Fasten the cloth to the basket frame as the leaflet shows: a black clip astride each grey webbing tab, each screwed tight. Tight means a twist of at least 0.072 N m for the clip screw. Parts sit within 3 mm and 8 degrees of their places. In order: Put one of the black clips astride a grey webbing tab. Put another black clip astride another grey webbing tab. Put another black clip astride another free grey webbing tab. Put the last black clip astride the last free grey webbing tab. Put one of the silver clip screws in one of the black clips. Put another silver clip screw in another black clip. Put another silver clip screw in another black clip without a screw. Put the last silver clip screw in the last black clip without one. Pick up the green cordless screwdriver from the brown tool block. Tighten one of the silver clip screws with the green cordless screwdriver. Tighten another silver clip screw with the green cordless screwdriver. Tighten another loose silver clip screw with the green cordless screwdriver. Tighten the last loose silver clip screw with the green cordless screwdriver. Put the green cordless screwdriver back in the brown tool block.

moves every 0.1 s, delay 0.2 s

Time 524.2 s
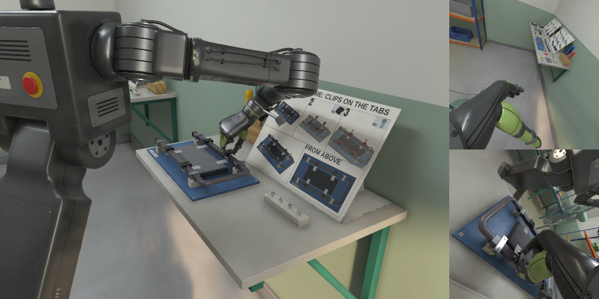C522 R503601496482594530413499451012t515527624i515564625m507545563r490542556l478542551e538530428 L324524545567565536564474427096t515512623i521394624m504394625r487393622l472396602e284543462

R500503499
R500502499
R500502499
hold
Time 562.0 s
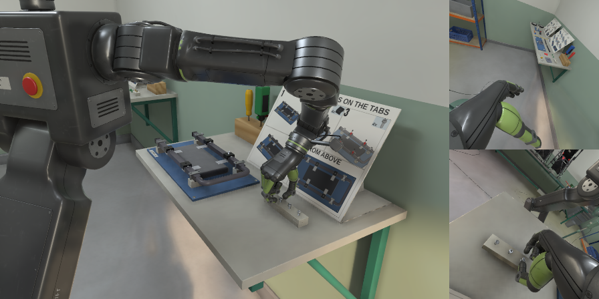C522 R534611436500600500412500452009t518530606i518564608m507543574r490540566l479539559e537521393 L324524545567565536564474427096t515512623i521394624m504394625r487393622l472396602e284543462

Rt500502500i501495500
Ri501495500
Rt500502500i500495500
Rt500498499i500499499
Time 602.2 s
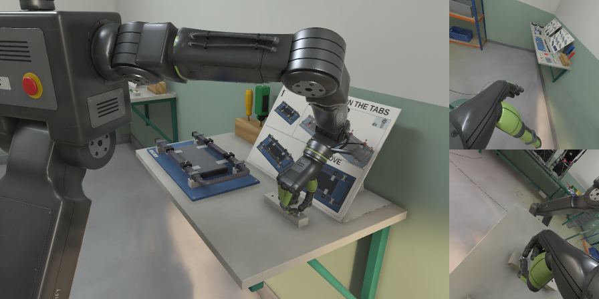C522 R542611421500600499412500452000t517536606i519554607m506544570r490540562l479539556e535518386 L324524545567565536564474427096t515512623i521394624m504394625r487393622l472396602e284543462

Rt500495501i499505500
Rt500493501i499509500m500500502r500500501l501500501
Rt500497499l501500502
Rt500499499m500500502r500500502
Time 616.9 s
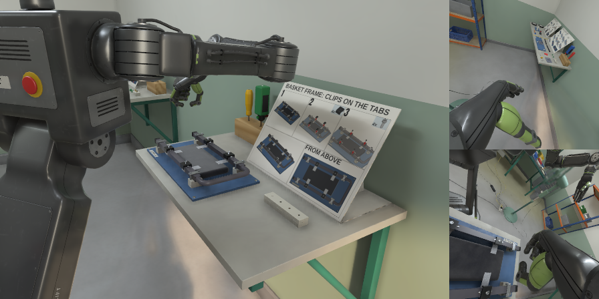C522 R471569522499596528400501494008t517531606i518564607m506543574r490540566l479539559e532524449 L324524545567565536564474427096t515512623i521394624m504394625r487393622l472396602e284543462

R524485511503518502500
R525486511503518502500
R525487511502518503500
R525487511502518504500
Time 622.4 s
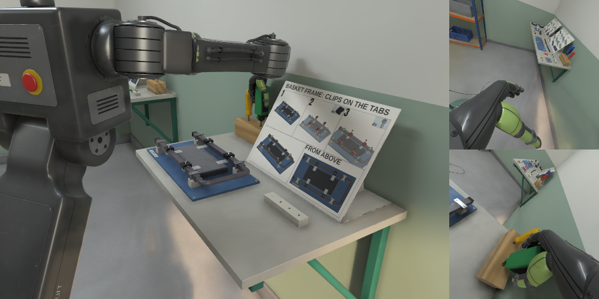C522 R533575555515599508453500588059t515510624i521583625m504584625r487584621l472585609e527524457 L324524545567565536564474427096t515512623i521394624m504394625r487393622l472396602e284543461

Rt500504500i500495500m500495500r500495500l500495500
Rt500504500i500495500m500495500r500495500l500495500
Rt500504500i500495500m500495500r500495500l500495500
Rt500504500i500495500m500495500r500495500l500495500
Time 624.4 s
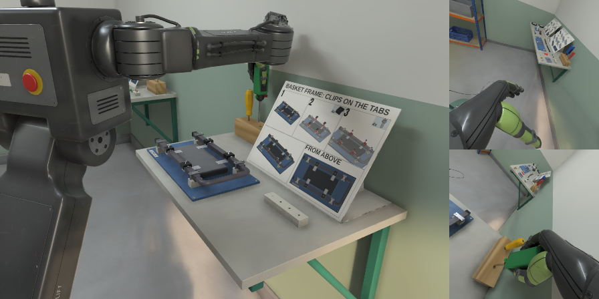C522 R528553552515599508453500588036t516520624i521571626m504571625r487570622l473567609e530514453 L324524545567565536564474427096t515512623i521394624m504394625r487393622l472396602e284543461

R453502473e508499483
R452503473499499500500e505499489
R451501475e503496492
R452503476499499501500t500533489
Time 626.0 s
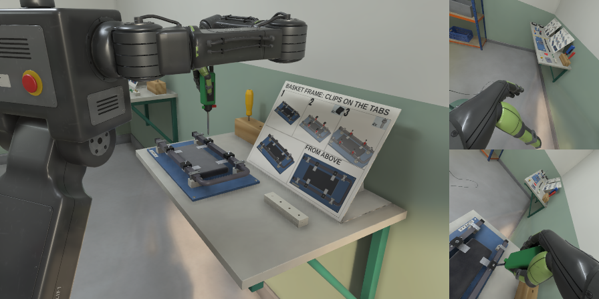C522 R483559529515599505452503588036t515520624i521571626m504571625r487571622l473567609e534513445 L324524545567565536564474427096t515512623i521394624m504394625r487393622l472396602e284543461

R501505498
R501505498
R501505499
R500507498
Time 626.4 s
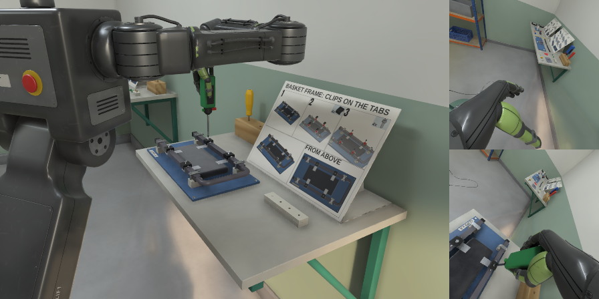C522 R483561529515599506452502588036t515520624i521571626m504571625r487571622l473567609e534515445 L324524545567565536564474427096t515512623i521394624m504394625r487393622l472396602e284543461

hold
R501508498499501500500
hold
hold
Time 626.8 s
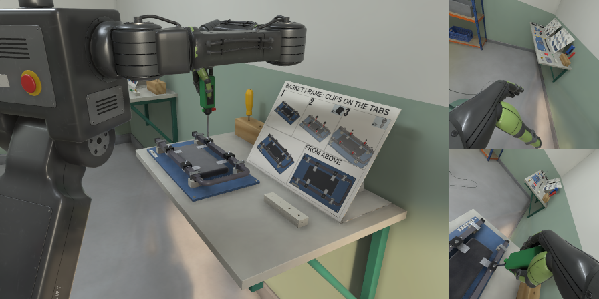C522 R483561529515599507452502588036t514520624i521571625m504571625r487571622l473567609e534515445 L323524545567565536564474427096t515512623i521394624m504394625r487393622l472396602e284543461

R502508497
R502509497
hold
hold
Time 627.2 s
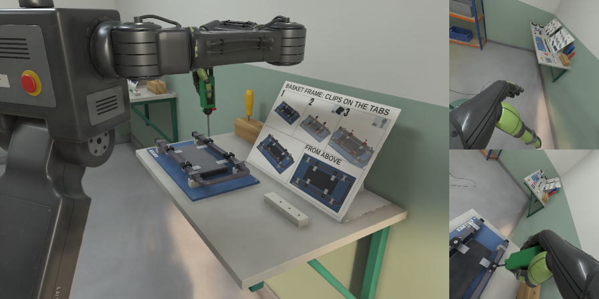C522 R483562529515599507452501588036t513520624i521570625m504571625r487571622l473567609e534515445 L323524545567565536564474427096t515512623i521394624m504394625r487393622l472396602e284543461

Rt503533490m501491498
R502509498
R502509498498501500500
hold
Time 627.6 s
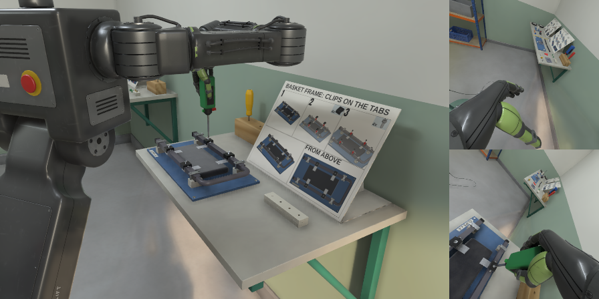C522 R483562529515599507452501588036t513520624i521570625m504571625r487572622l473567609e534515445 L323524545567565536564474427096t515512623i521394624m504394625r487393622l472396602e284543461

hold
R502509497
hold
Rt504533490
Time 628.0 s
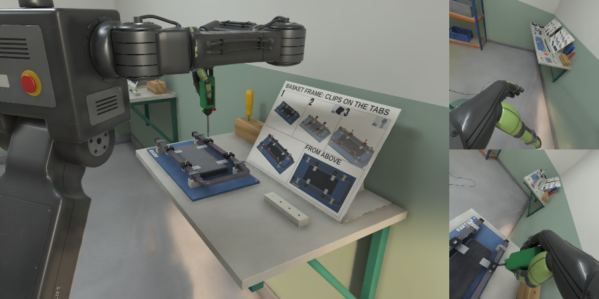C522 R483562530515599507453501588036t513520624i521570625m505571625r487572622l473567609e534515446 L323524545567565536564474427096t515512623i521394624m504394625r487393622l472396602e284543461

hold
hold
R502509497498501500500
hold
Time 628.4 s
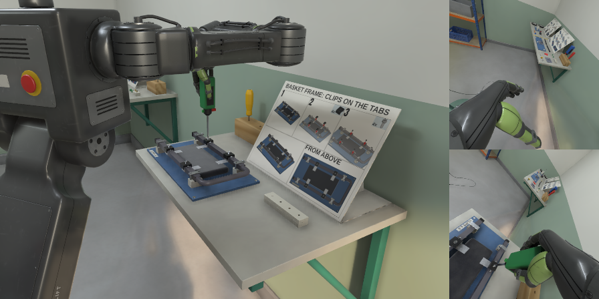C522 R483562529515599507453501588036t514520624i521571625m505571625r487571622l473567609e534515445 L323524545567565536564474427096t515512623i521394624m504394625r487393622l472396602e284543461

hold
R502509498
hold
R502509497
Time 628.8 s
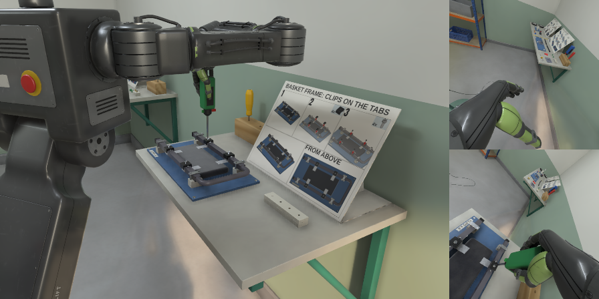C522 R483562529515599506454502589036t515520624i521571625m505571625r487571622l473567609e534515445 L323524545567565536564474427096t515512623i521394624m504394625r487393622l472396602e284543461

hold
R501509498499501501500
hold
R502509498
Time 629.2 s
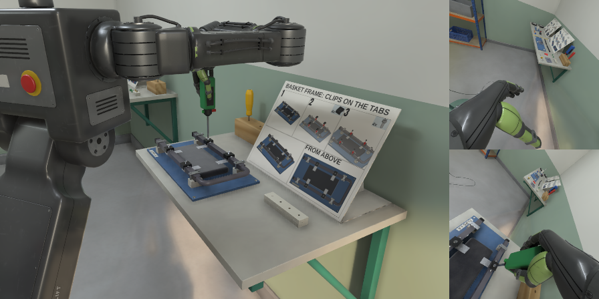C522 R483562529515599506454502589036t514520624i521570625m505571625r487571622l473567609e534515446 L323524545567565536564474427096t515512623i521394624m504394625r487393622l472396602e284543461

Rt504533490r500494498
hold
hold
hold
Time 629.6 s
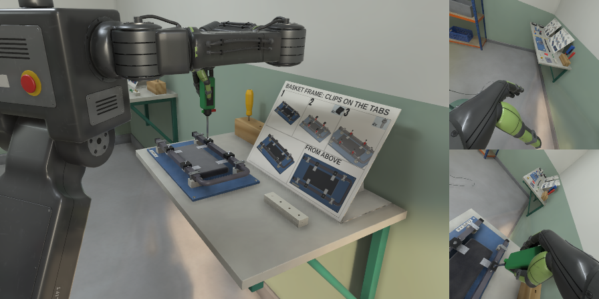C522 R483562529515599506454501589036t514520624i521570625m505571625r487571622l473567609e534515445 L323524545567565536564474427096t515512623i521394624m504394625r487393622l472396602e284543461

hold
R502509498499501500500
hold
hold
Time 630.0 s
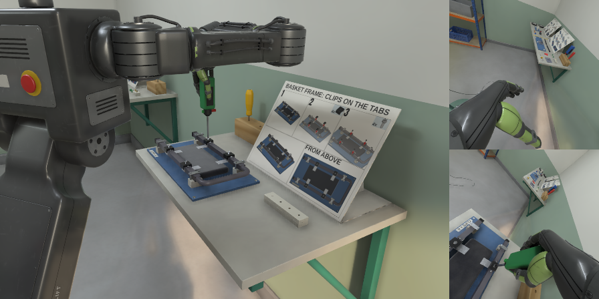C522 R483562529515599506455501589036t515520624i521570625m505571625r487571621l473567609e534515445 L323524545567565536564474427096t515512623i521394624m504394625r487393622l472396602e284543461

hold
hold
hold
hold
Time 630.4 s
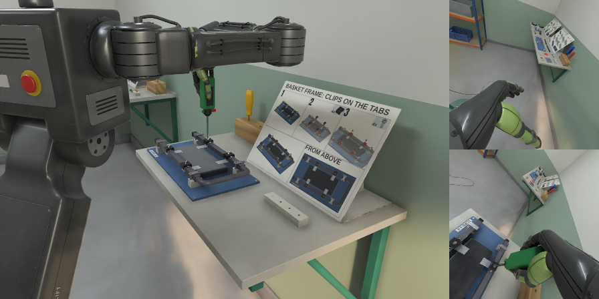C522 R483562529515599506455501589036t515520624i521571625m505571625r487571621l473567609e534515446 L323524545567565536564474427096t515512623i521394624m504394625r487393622l472396602e284543461

hold
R502509498498501500500
hold
hold
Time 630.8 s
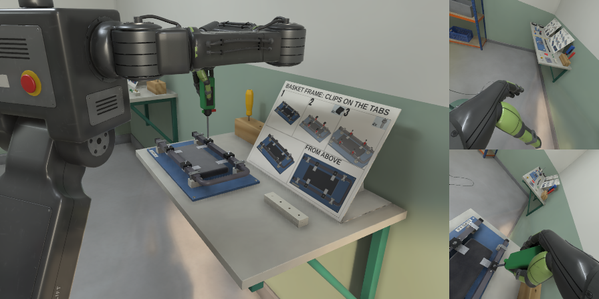C522 R483562529515599506455502589036t515520624i521570625m505571625r487571621l473567609e534515446 L323524545567565536564474427096t515512623i521394624m504394625r487393622l472396602e284543461

hold
hold
hold
hold
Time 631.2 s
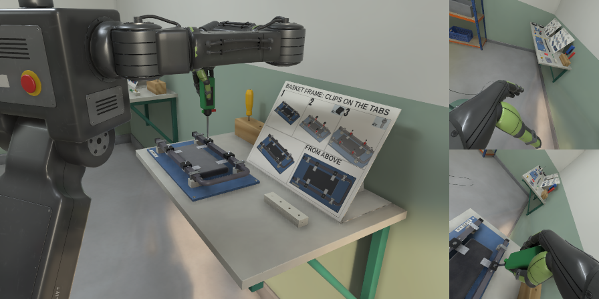C522 R483562529515599505456502590036t515520624i521571625m505571625r487571621l473567609e533515446 L323524545567565536564474427096t515512623i521394624m504394625r487393622l472396602e284543461

hold
R502509498499501500500
hold
hold
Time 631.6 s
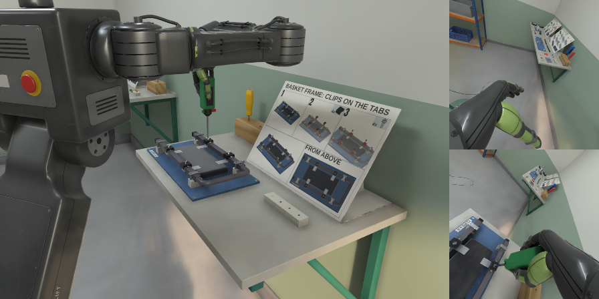C522 R483562529515599505456502590036t515520624i521571625m505571625r487571621l473567609e533515446 L323524545567565536564474427096t515512623i521394624m504394625r487393622l472396602e284543461

hold
hold
hold
hold
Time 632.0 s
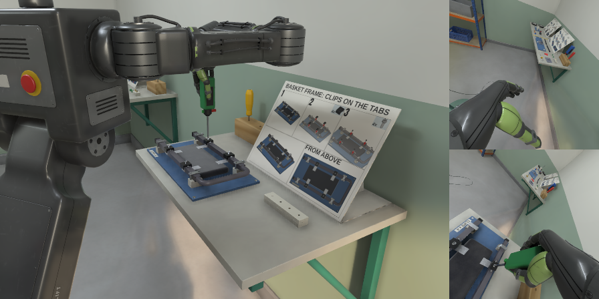C522 R483562529515599505457502590036t515520624i521571625m505571625r487571621l473567609e533515446 L323524545567565536564474427096t515512623i521394624m504394625r487393622l472396602e284543461

hold
hold
hold
hold
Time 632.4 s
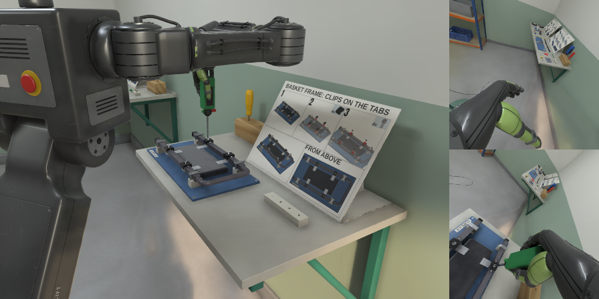C522 R483562529515599505457502590036t515520624i521571625m505571625r487571621l473567609e533515446 L323524545567565536564474427096t515512623i521394624m504394625r487393622l472396602e284543461

hold
hold
hold
hold
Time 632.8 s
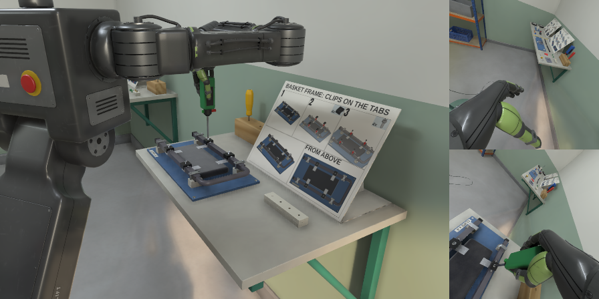C522 R483562529515599505457502590036t515520624i521571625m505571625r487571621l473567609e533515446 L323524545567565536564474427096t515512623i521394624m504394625r487393622l472396602e284543461

hold
hold
hold
R502510497
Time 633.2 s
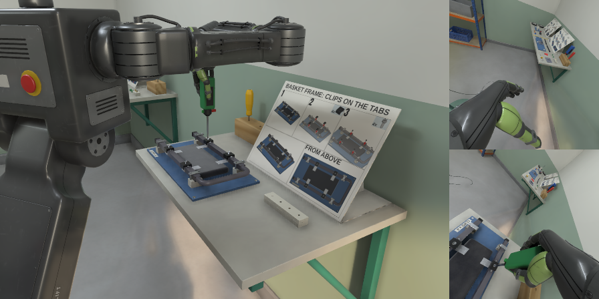C522 R483562529515599505457502590036t515520624i521571625m505571625r487571621l473567609e533515446 L323524545567565536564474427096t515512623i521394624m504394625r487393622l472396602e284543461

hold
hold
hold
hold
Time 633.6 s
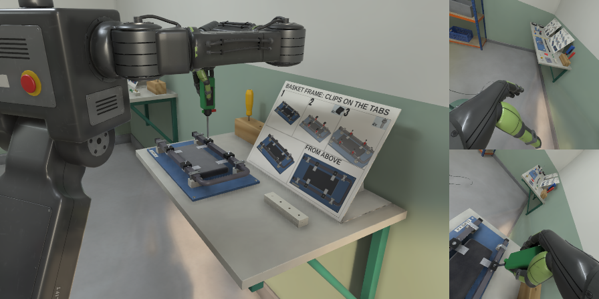C522 R483563529515599505457502590036t515520624i521571625m505571625r487571621l473567609e534515446 L323524545567565536564474427096t515512623i521394624m504394625r487393622l472396602e284543461

hold
R502509498499501500500
hold
hold
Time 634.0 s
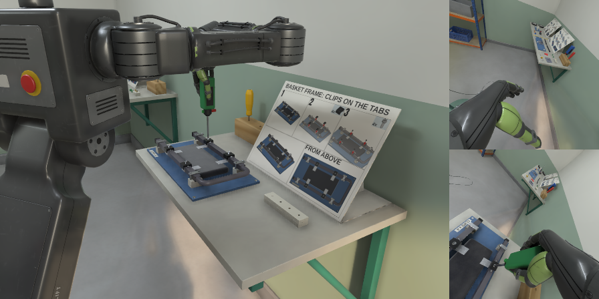C522 R483563529515599505457502590036t515520624i521571625m505571625r487571621l473567609e534515446 L323524545567565536564474427096t515512623i521394624m504394625r487393622l472396602e284543461

hold
hold
hold
hold
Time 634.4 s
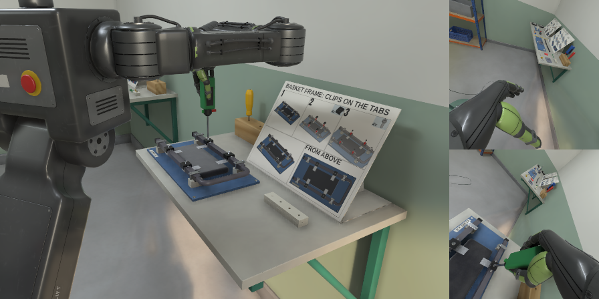C522 R483562529516599505457502591036t515520624i521571625m505571625r487571621l473567609e534515446 L323524545567565536564474427096t515512623i521394624m504394625r487393622l472396602e284543461

hold
hold
R501509498499501500500
hold
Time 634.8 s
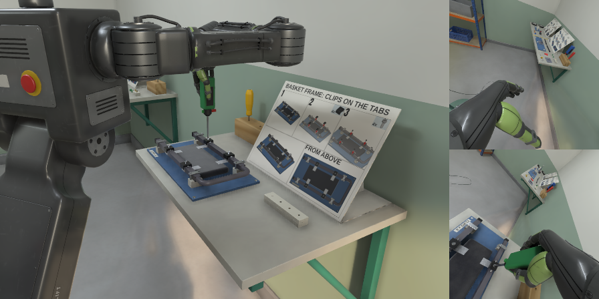C522 R483562529516599505457502590036t515520624i521571625m505571625r487571621l473567609e534515446 L323524545567565536564474427096t515512623i521394624m504394625r487393622l472396602e284543461

hold
hold
R502509498
hold
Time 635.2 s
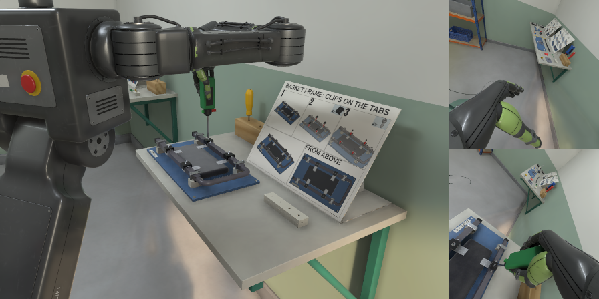C522 R483563529516599505458502591036t515520624i521571625m505571625r487571621l473567609e533515446 L323524545567565536564474427096t515512623i521394624m504394625r487393622l472396602e284543461

hold
hold
R502510498t502532490m499491497r502495499
R502510498499501500500
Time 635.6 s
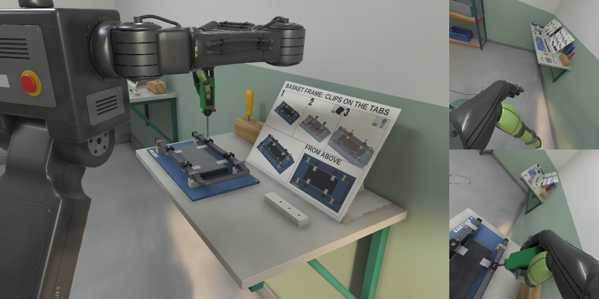C522 R483563529516599505458502591036t515520624i521571625m505571625r487571621l473567609e533515446 L323524545567565536564474427096t515512623i521394624m504394625r487393622l472396602e284543461

R502509498
hold
hold
hold
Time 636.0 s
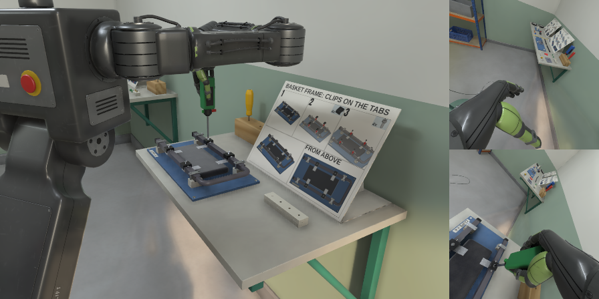C522 R483563529516599505459502591036t515520624i520570625m503571625r488571621l473567609e533515446 L323524545567565536564474427096t515512623i521394624m504394625r487393622l472396602e284543461

hold
hold
hold
R502510498498501501500
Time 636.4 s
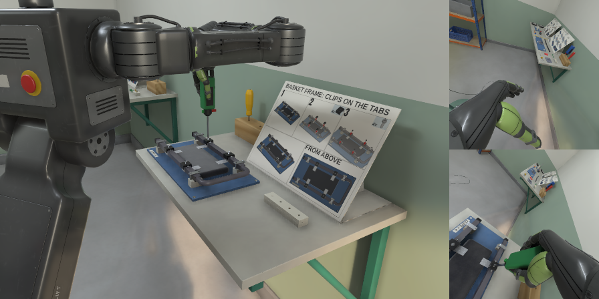C522 R483563529516599505459502591036t515520624i520570625m503571625r488571621l473567609e533515446 L323524545567565536564474427096t515512623i521394624m504394625r487393622l472396602e284543461

hold
hold
R501509497499500500500
hold
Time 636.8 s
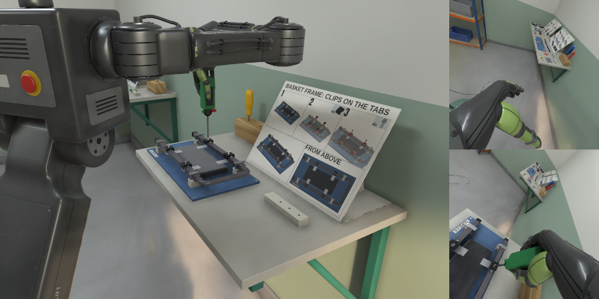C522 R483563529515599505460502592036t515520624i520570625m503571625r488571621l473567609e533515446 L323524545567565536564474427096t515512623i521394624m504394625r487393622l472396602e284543461

R502509498
hold
hold
R502509498499501500500
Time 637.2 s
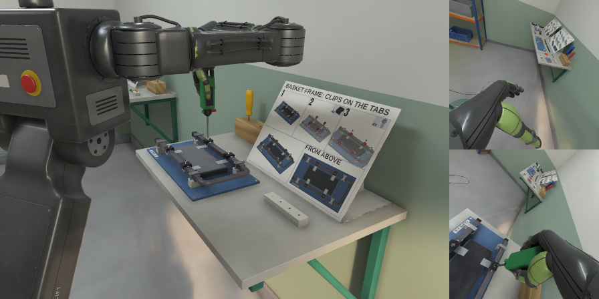C522 R483563529515599505460502592036t515520624i520570625m503571625r488571621l473567609e533515446 L323524545567565536564474427096t515512623i521394624m504394625r487393622l472396602e284543461

hold
hold
R501510497
hold
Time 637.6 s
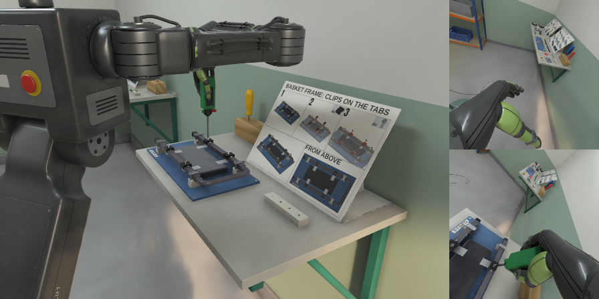C522 R483563529516599505461502592036t515520624i520570625m503571625r488571621l473567609e533515446 L323524545567565536564474427096t515512623i521394624m504394625r487393622l472396602e284543461

hold
hold
hold
hold
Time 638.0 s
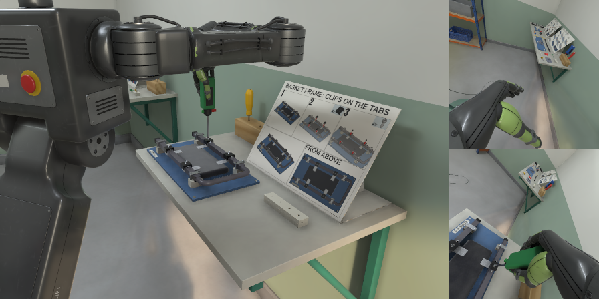C522 R483563529516599505461501592036t515520624i520570625m503571625r488571621l473567609e533515446 L323524545567565536564474427096t515512623i521394624m504394625r487393622l472396602e284543461

hold
hold
hold
hold
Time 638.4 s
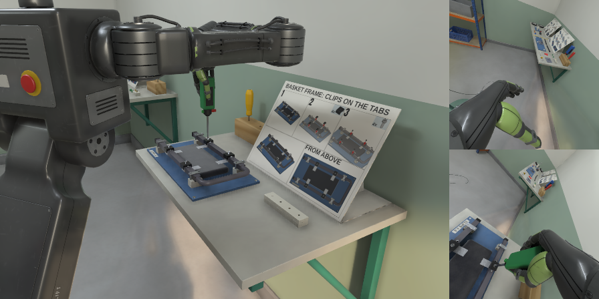C522 R483563529516599505461501592036t515520624i520570625m503571625r488571621l473567609e533515446 L323524545567565536564474427096t515512623i521394624m504394625r487393622l472396602e284543461

hold
hold
hold
hold
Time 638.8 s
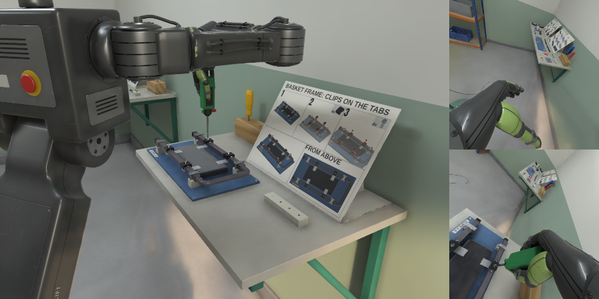C522 R483563529516599505461501592036t515520624i520570625m503571625r488571621l473567609e533515446 L323524545567565536564474427096t515512623i521394624m504394625r487393622l472396602e284543461

hold
hold
hold
Rm501491498r500495499
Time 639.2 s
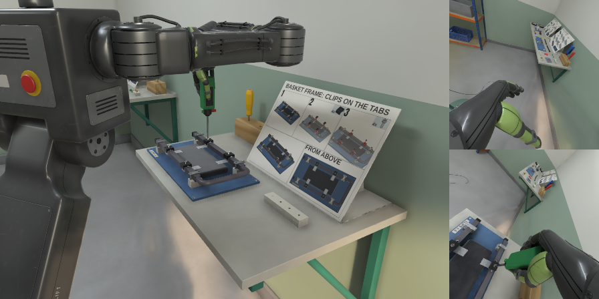C522 R483563529516599505461501592036t515520624i520570625m503571625r488571621l473567609e533515446 L323524545567565536564474427096t515512623i521394624m504394625r487393622l472396602e284543461

hold
hold
hold
hold
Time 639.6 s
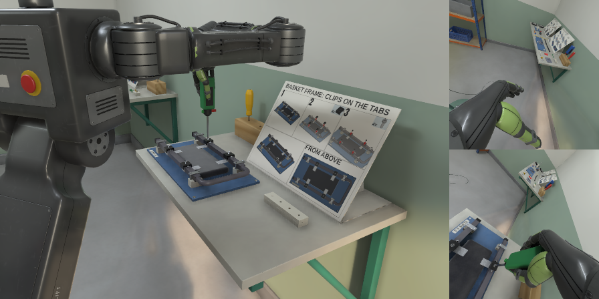C522 R483563529516599505461501592036t515520624i520570625m504571625r488571621l473567609e533515446 L323524545567565536564474427096t515512623i521394624m504394625r487393622l472396602e284543461

hold
hold
hold
hold
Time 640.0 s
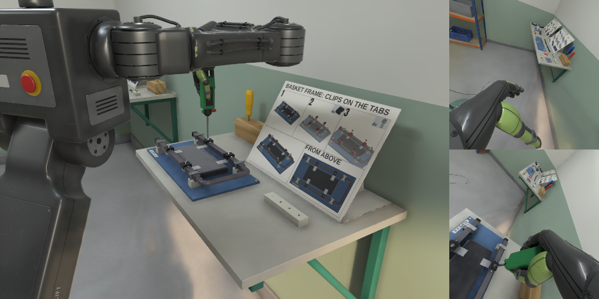C522 R483563529516599505461501592036t515520624i520570625m504571625r488571621l473567609e533515446 L323524545567565536564474427096t515512623i521394624m504394625r487393622l472396602e284543461

hold
hold
hold
hold
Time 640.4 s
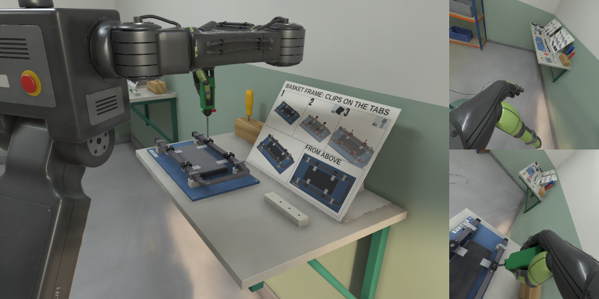C522 R483563529516599505461501592036t515520624i520570625m504571625r488571621l473567609e533515446 L323524545567565536564474427096t515512623i521394624m504394625r487393622l472396602e284543461

hold
hold
hold
hold
